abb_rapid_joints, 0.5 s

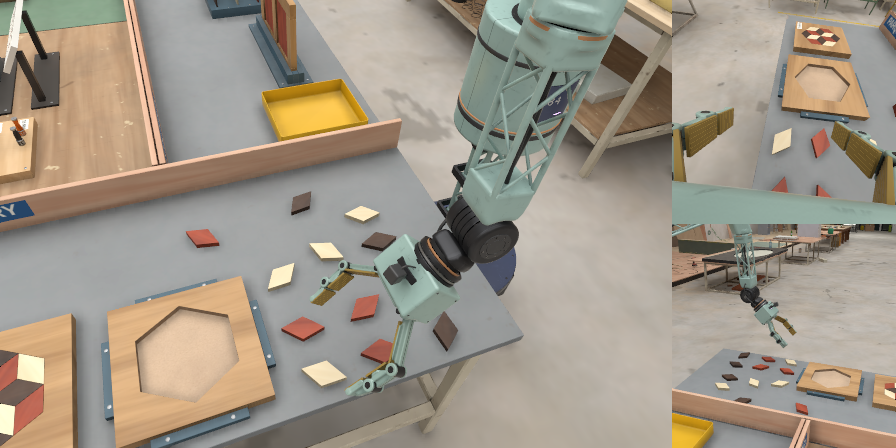R joints 44 64 109 50 -40 -6, 543 -736 143, 2 -71 -70, -100 -1 -2, 176. Torso joints 345. Base. Camera 892 -891 928, -60 25 -76, 34 94 5
MoveAbsJ [44.4,63.7,108.9,49.6,-40.4,-6.3], vmax, fine, tool0;
g_MoveTo 175.9;
Set_torso [345.2];
Set_base [0.0,0.0,0.0];

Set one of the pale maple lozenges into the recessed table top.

MoveAbsJ [44.5,64.1,108.8,50.2,-40.9,-7.6], vmax, fine, tool0;
g_MoveTo 176.0;
Set_base [-0.1,0.0,0.0];
